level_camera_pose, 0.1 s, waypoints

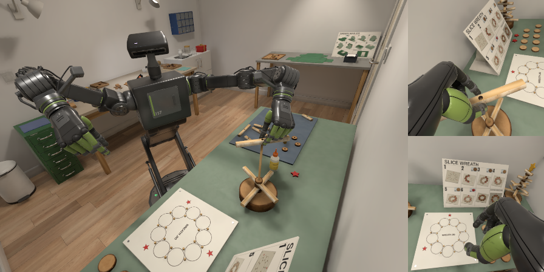R -304 294 430, 38 90 19, 47 -1 -88, 18, tips 15 23 124, 15 70 125, 6 43 75, -10 40 66, -21 39 60. L 168 382 532, -42 91 -6, -6 3 100, 8, tips 17 -29 125, 16 -60 126, 7 -44 67, -10 -41 60, -21 -40 54. Base. Camera 671, -5 55 84, 100 9 0
R424573358538590519547499412018t500500500i500500500m500500500r500500500l500500500 L542596383458591494494503600008t500500500i500500500m500500500r500500500l500500500 B500500500

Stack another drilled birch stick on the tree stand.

R424573357539590519547498412018m500500499 L542595383458591494494503600000t500494499i501507499m500500499
